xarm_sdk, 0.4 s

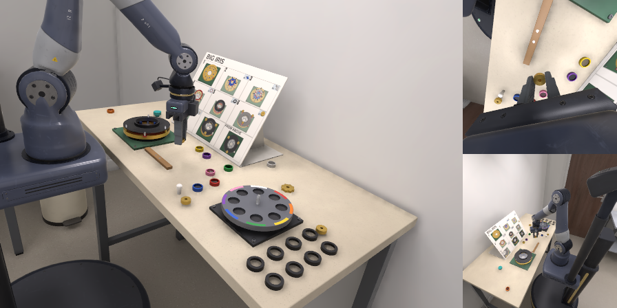R 353 -140 87, 0 -1 -100, 77 64 -1, 23. Base. Camera -102 -898 468, 59 68 -43, 78 -61 9
arm.set_servo_cartesian([353.4, -140.2, 86.7, -179.5, 0.2, 129.8])
arm.set_gripper_position(182)
base.move(0.0, 0.0, 0.0)

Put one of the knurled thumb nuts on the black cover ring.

arm.set_servo_cartesian([380.7, -26.3, 86.9, -179.7, 0.1, 149.9])
arm.set_gripper_position(0)
